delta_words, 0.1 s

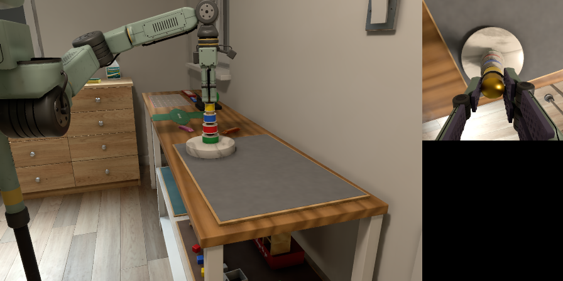R -7 172 998, 1 100 0, -8 0 -100, 29. Base. Camera 369, -1 31 95, 100 2 0

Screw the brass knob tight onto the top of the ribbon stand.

R left 2 away 1 cw 30 tipleft 1 close 3
